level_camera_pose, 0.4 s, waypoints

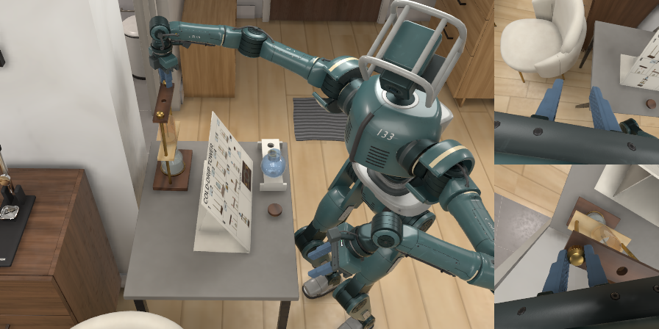R -258 1075 1359, 0 100 0, 62 0 -78, 23. L 177 1027 617, -64 77 5, 8 0 100, 39. Base. Camera 1450, 1 74 67, 100 -2 0
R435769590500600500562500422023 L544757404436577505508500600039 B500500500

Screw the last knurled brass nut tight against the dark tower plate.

R435769590500600500545500411034
